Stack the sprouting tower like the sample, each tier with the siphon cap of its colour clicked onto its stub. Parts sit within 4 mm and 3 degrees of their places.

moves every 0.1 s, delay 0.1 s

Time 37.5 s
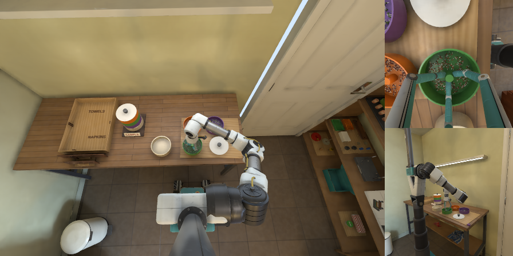C566 R502784341500600500444500417016t500486698i514508699m489505697e586717311

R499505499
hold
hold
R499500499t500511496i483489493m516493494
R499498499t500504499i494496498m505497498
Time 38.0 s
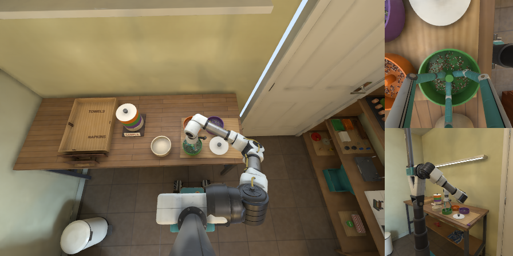C566 R502785341500600500444500417017t500485698i515508698m489505697e585718311

R499497499t500499500i501500500m499500500
R499495499t500499500i501501500m499501500
R499491499t500498500i501501500m499501500
R500486499t500498500i502501500m498501500
R504477498501501500500t500494500i505503500m494504500
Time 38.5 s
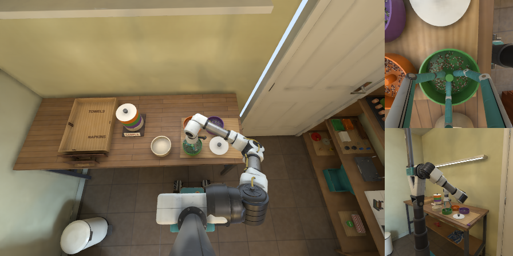C566 R502784341500600500444500417021t500483698i517510699m487507698e585718311

R512470497500503501500t500489501i509505500m489507501
R529473494500508501500i507504500
R546482491500513502500
R559493487499516503500m497502501
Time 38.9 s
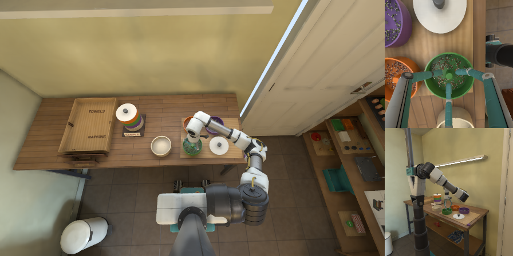C566 R506775341499600500441500419042t500473699i524514699m477513699e590715311

R565498487499517503500t500499501
R565502487499517503500
R565503488499518503500t500499500
R564503488499518503500
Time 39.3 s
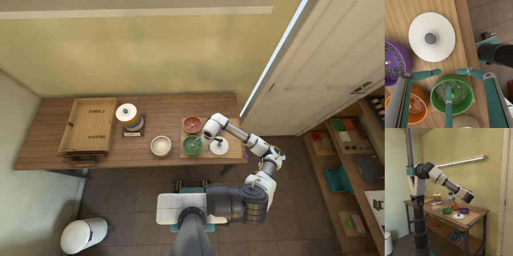C566 R527774337495600500427496432046t500471700i525515699m474514699e610711298

R564502487499518503500
R564502487498517502500
R564502488498517502500
R565502488498517503500
